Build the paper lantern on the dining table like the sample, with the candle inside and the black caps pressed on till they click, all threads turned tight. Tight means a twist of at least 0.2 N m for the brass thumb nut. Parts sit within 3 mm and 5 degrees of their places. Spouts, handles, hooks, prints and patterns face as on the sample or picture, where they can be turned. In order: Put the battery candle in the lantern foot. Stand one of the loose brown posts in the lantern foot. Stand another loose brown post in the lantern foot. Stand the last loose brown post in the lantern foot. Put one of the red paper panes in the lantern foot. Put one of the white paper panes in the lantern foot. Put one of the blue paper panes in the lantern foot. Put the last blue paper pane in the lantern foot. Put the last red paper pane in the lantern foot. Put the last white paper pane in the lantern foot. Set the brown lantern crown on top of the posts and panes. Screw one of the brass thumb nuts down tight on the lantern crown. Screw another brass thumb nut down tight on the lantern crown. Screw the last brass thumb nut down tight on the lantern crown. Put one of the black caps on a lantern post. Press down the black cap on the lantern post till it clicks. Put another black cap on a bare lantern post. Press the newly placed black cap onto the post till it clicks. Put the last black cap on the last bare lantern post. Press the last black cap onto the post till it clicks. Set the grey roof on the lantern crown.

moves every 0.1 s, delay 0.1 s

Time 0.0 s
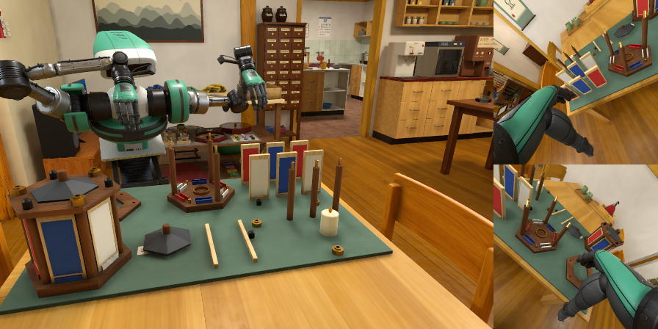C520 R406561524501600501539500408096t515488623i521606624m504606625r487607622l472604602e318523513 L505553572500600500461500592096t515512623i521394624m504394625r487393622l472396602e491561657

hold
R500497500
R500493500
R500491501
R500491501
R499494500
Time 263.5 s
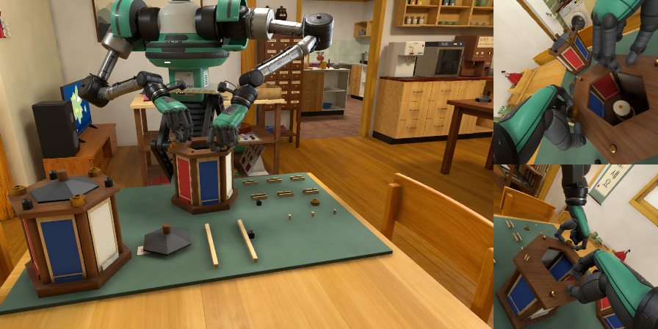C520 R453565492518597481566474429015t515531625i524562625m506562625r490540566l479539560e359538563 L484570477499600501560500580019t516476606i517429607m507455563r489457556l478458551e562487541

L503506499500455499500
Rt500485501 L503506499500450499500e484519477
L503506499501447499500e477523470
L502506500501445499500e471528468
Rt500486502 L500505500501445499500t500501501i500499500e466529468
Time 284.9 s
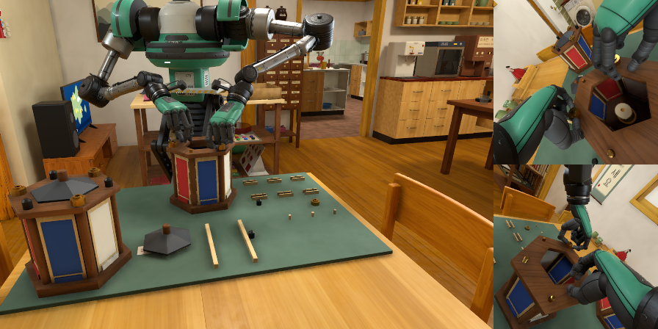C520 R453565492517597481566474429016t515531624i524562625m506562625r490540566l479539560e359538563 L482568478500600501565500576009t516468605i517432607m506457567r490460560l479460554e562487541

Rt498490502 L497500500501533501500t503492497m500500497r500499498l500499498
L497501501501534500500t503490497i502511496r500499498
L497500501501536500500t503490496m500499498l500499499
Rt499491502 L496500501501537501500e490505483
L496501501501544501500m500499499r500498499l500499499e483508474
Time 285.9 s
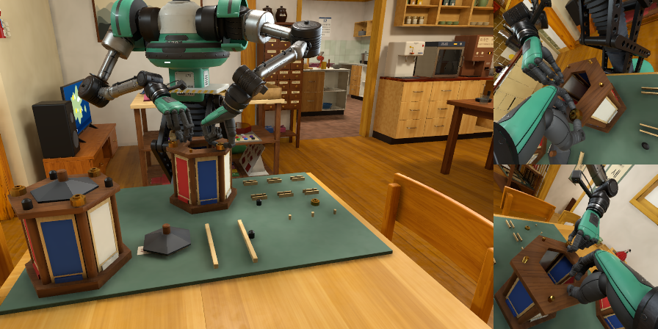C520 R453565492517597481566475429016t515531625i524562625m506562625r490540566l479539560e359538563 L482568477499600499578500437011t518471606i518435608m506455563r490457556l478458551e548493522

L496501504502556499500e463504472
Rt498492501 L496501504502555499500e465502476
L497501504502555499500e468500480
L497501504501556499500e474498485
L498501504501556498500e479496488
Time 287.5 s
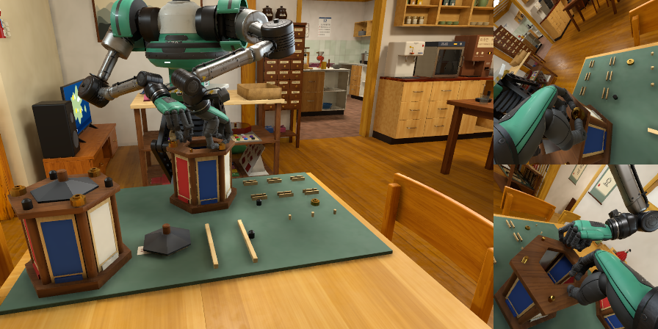C520 R453565492517597481566475429015t515531624i524562625m506562625r490540566l479539560e359538563 L481568478500600501452501412012t520472606i518434608m506455563r490457556l478458551e525494506

Rt497493502 L502500499500444500500t500504500i500496500
L503500498501444500500t501504500
L503500498501444500500e534498524
L502500499500443501500i500499500
Rt497493502 L501499499500443501500
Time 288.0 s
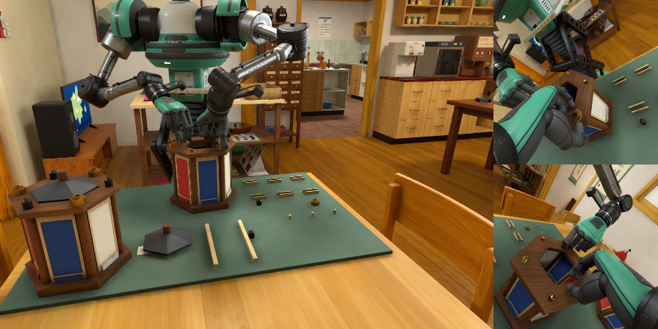C520 R453565492518597481566474429015t515532624i524562625m506562625r490540566l479539560e359538563 L481569478500600501548501412020t520477606i518430608m506455563r490457556l478458551e538495514

L501500499500444501500t500499500
L501500498500445501500e532486534
L502500499500446501500
L502500499500448501500
L501500500500454501500t499500500m500501503r500501502l500501501
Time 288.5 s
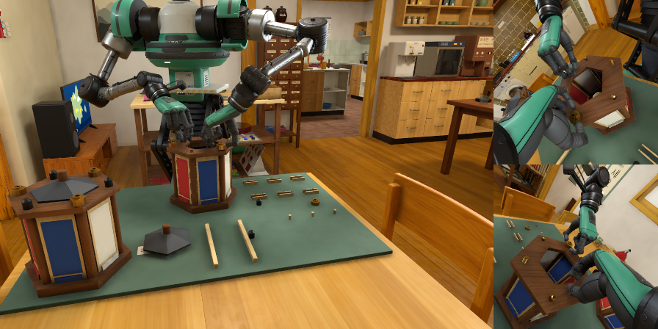C520 R453565492518597481566474429014t515532625i524562625m506562625r490540566l479539560e359538563 L481568478500600500600500493020t520477606i518429608m506455563r490457556l478458551e556490531

Rt497492501 L500500500500462501500t498500500i499500500m500500506r500503503l501503503
L500500500500467501500t498500500m500500506r500502506l501502505
Rt498491501 L500500500500468501500t498500500m500500506r500501504
L500500500500468500500m500500505l500500502
L500500499500468500500m500501504r500500502l500500502
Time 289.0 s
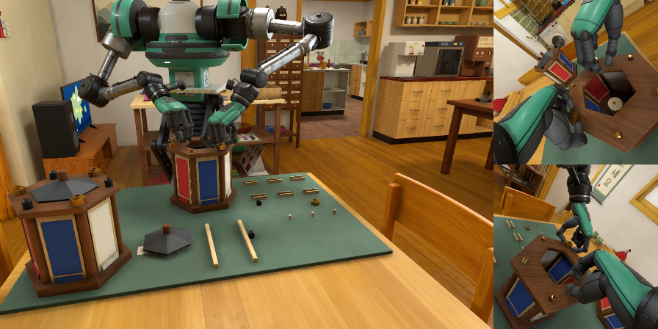C520 R453565492518597481566474429014t515532624i524562625m506562625r490540566l479539560e359538563 L482568478499600500580501559019t518477606i517430608m506456570r490459561l479461555e562486541

L501500498500468500500m500500503
L500501499500463500500r500500502
L500500499499455500500r500500502l500500502
Rt498491502 L500500499499449500500
L500500499500446500500r500500502
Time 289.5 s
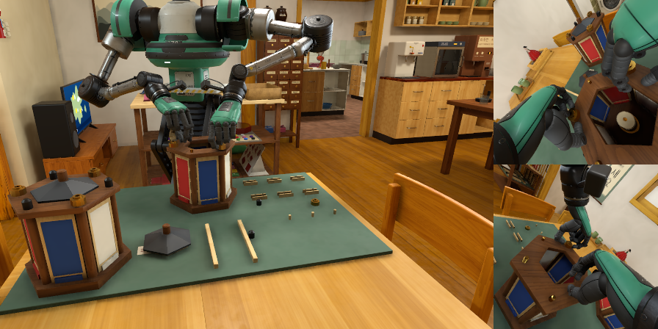C520 R453565492517597481566474429014t515532624i524562625m506562625r490540566l479539560e359538563 L482568479499600500527500596019t517477606i517429608m506456574r490459564l478461558e560489539

L499500499500445500500l501500501e470526465
L499501500500445499500
L499501500501445499500i500501499
L499501501501444499500e460526473
Rt498490502 L499501501501456499500
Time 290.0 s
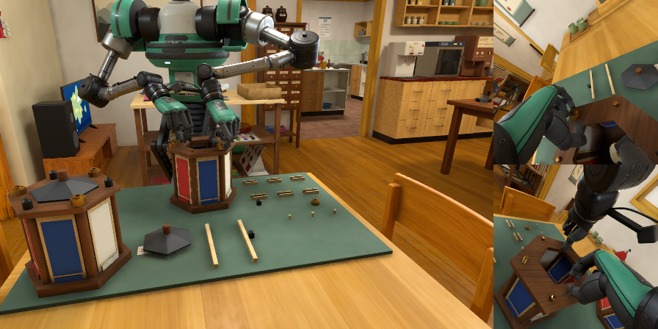C520 R453565492518597481566474429014t515532624i524562625m506562625r490540566l479539560e359538563 L482568479499600499435500576019t517477606i517429608m506456574r490459566l479461559e545503523

L499501501501478499500
hold
hold
L500500499
L499500500501502500500t500495500i499500500
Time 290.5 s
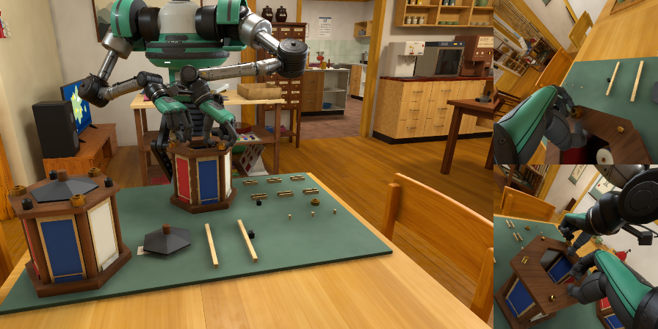C520 R453565492518597481566474429015t515532624i524562625m506562625r490540566l479539560e359538563 L482568479500600499410500544019t517477606i517429607m506456574r490459566l479461559e537508519

L499500501501505500500i500500501
L500500501501509500500i500500501
L501500499501512500500i500501500
L502501498501522500500t500499500
L501501497501538501500t500501500
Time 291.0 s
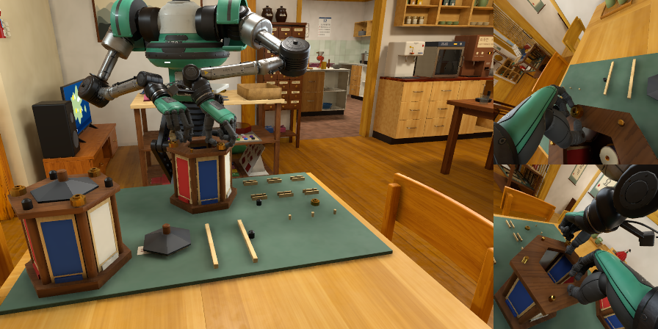C520 R453565492518597481566474429015t515532624i524562625m506562625r490540566l479539560e359538563 L482568479500600501416500555015t517472606i517428608m506456574r490459566l479461559e540506520

L501500498501550501500t500501499i501504498m500500499
L501500499500554500500t500497498i501508497m500500497r500500498l500500498e536471529
L501500499500555500500t501493497i502511496r500500497l500500497
L499500498500555501500t501492497m500500497l501500497
Rt498490502 L498500499500553501500t501493498i502510496m500500497r500500497l501499497
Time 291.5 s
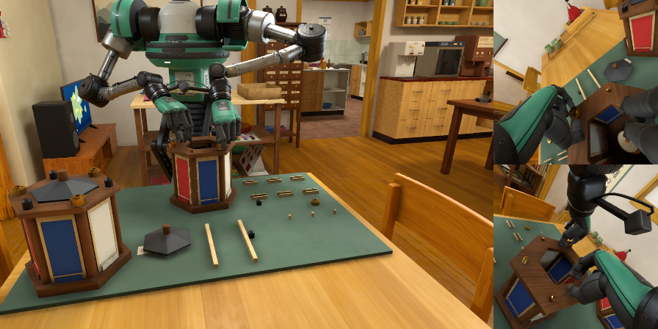C520 R453565492518597481566474429015t515532624i524562625m506562625r490540566l479539560e359538563 L482568479501600502486499599011t517469605i517431607m506456572r491459564l479461558e555494532

L498500500500548501500m500500497r499500497
L498501500500544501500i502510496m500500497l500500498
Rt499491502 L497501500500539501500t502493498i502511496m500500497r500500497l500500498
L497501500501535501500m500500497l500500498
L497501500501534501500t502492497i502511496m500500497r500499497l500499498
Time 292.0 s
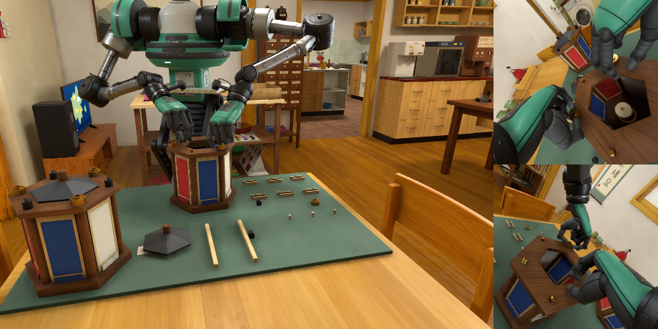C520 R453565492517597481566474429015t515531624i524562625m506562625r490540566l479539560e359538563 L482568478501600500565499576009t516469605i517432607m506456567r490460560l479460554e562487541

L497501500501534501500
L497501501500535500500m500499498l500499499
L496501501501535500500
L496501501501540501500m500499498r500499499l500499499e487508479
L496501501502548501500e482509473
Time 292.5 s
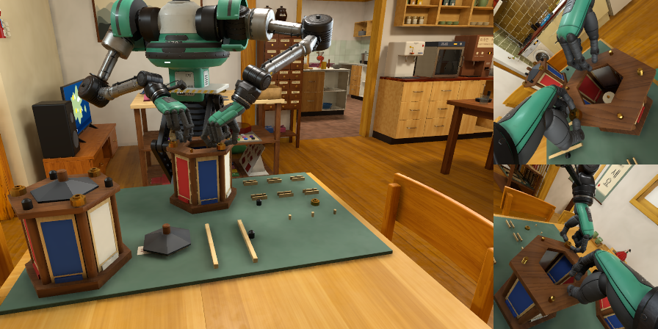C520 R453565492517597481566474429015t515531625i524562625m506562625r490540566l479539560e359538563 L482568478501600499597499524010t516470605i518434608m506455564r490459557l478459552e559488537

L495501501501554500500e475512467
Rt499492502 L495501502501555500500t503490496r499499499e470513465
L495501503502556500500e466511465
L495501503502556500500e463509466
L495501504502556499500e463507470
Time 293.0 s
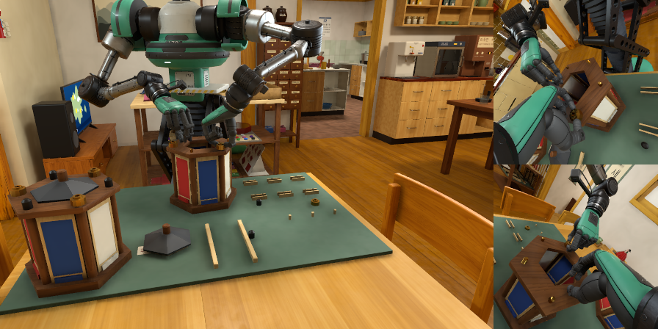C520 R453565492517597481566475429016t515531625i524562625m506562625r490540566l479539560e359538563 L482568477499600498577499436011t518471605i518435608m506455562r490457556l478458551e547493521

Rt499492501 L496501504502556499500e464503473
L497501504502555499500
L497501504502555499500
Rt499492501 L497501504501556498500i500507496
L498501504501556498500e481495489
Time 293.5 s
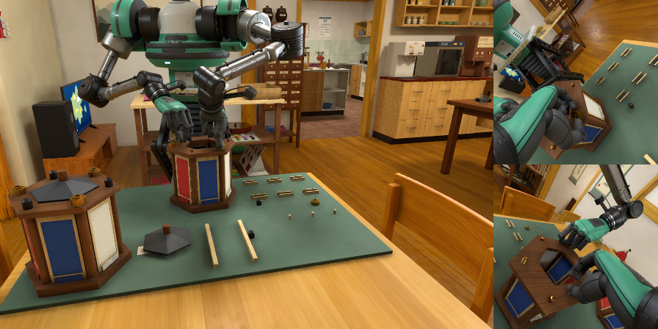C520 R453565492517597481566475429015t515531625i524562625m506562625r490540566l479539560e359538563 L482568478498600499488499401011t520471606i518435607m506455562r489457556l478458551e531495509

L498501503501543499500
L498501502501522499500
Rt498493501
hold
hold
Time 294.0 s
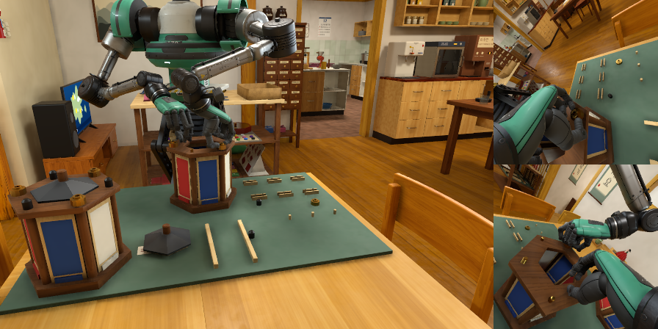C520 R453565492517597481566475429016t515531624i524562625m506562625r490540566l479539560e359538563 L482568478498600500433499425011t521470605i517435607m506455562r489457556l478458551e526493506

L498500502502492498500t499495498i501504498
L498500502502481498500t500501500i500501500
Rt498494502 L498500502501466499500i500499500
L499500501500454499500t500502500i500498500e511503506
L500501499501447499500t500502500i500497500
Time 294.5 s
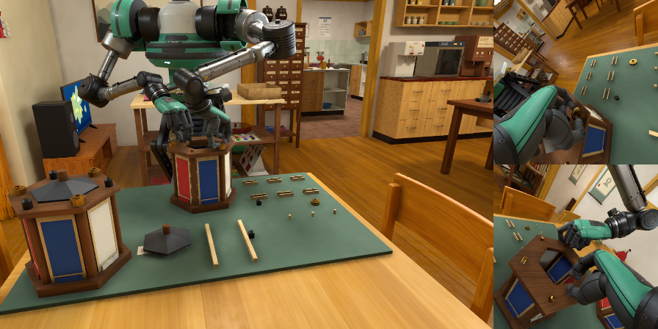C520 R453565492517597481566474429015t516532624i524562625m506562625r490540566l479539560e359538563 L481568479499600501455501411012t521472606i518434607m506455562r489457556l478458551e527494507

L501501499501445500500t500503500i499497500
L503501499501445501500t500503500i499497500
L503500499500446501500t501502499e534498523
Rt497492501 L503500499500446500500t501501499
L502500499501446501500
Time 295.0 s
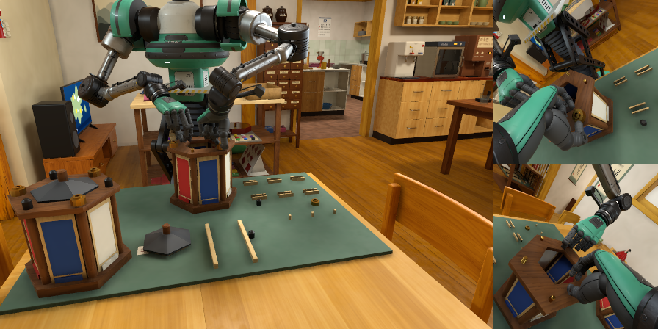C520 R453565492518597481566474429014t516533624i524562625m506562625r490540566l479539560e359538563 L481568478499600501548501412018t520476606i517430607m506455562r489457556l478458551e539495515

L501500499501445501500t501500500
L501501500500445501500e532486534
Rt498492502 L501500500500446501500
L501500500500447501500t500499500
L501500500500454501500
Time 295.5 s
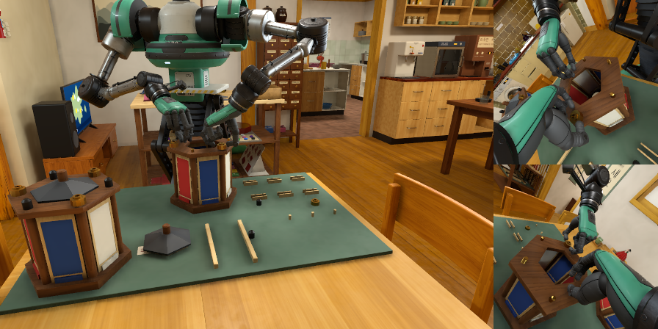C520 R453565492518597481566474429014t515532624i524562625m506562625r490540566l479539560e359538563 L482568478499600500600501491019t521476605i517430607m506455562r489457556l478458551e556490532

L500500500500462501500t498500500m500501504r500500503l501502502
L500500500500467501500t497501501m500502507r500501504l501503503
L500500500500468500500t497501501m500501508r500502507l500502505
L500501500500468500500m500501507l500501504
Rt498491502 L500501499500468500500m500500505r500499503
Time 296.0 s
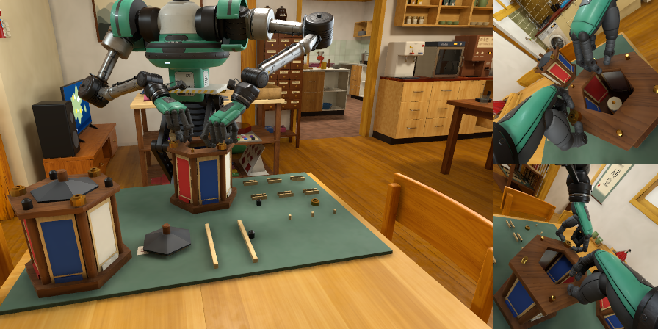C520 R453565492518597481566474429014t515533624i524562625m506562625r490540566l479539560e359538563 L482568479499600500582501558018t518476606i517430607m506457569r490459560l478461554e562486541

L500500499500466500500t499500500r500500502l501500502
L500500499500461500500r500500502l501500502
L500500498499457500500m500500501
Rt498490502 L500500498499452500500l500500502
L500500499499448500500r500501501
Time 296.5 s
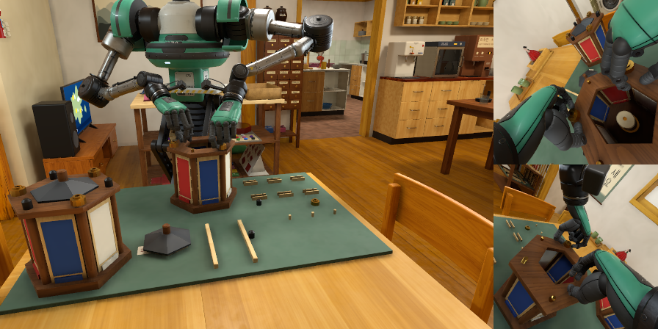C520 R453565492518597481566474429014t515533624i524562625m506562625r490540566l479539560e359538563 L482568480499600500529500596018t517477606i517430607m506457574r490459565l479461558e561489540

L500500500500446500500
L500500500500446499500e466526465
L499501500501446499500
L499501500501449499500i500500501
L499501501501466499500
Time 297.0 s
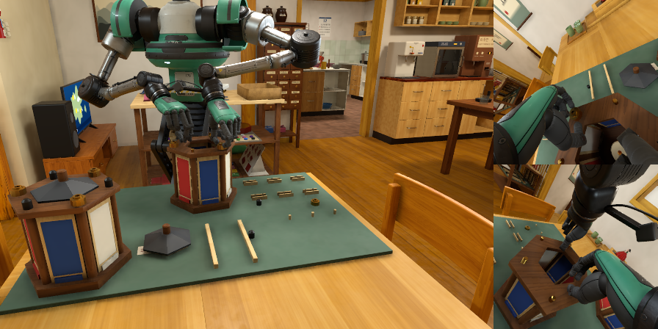C520 R453565492518597481566474429014t515532624i524562625m506562625r490540566l479539560e359538563 L482568479499600499438500578018t517477606i517429607m506457574r490460566l478461560e547502524

R499509499t497490502 L500501501501486499500
Li500501500
hold
Lt500498500
L498500500501504500500t501495500
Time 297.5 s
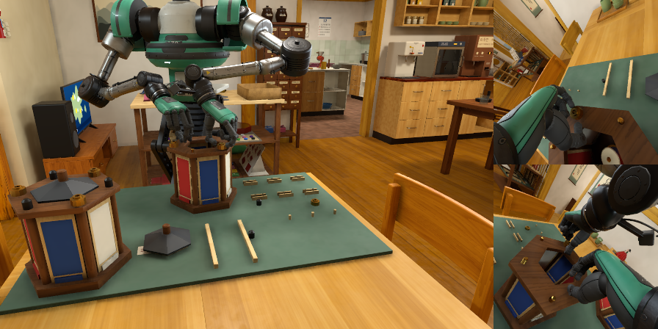C520 R453565492518597481566474429014t515532624i524562625m506562625r490540566l479539560e359538563 L482568480500600499417501556019t517477606i517428608m506457574r490460566l478461560e540506521

Rt498489502 L498500500501508500500
L500500500501511500500
Rt498489501 L502501499501514501500t500499500i500501499
L502501498501523501500
L501501498501532500500t499502500i500503499e522482515
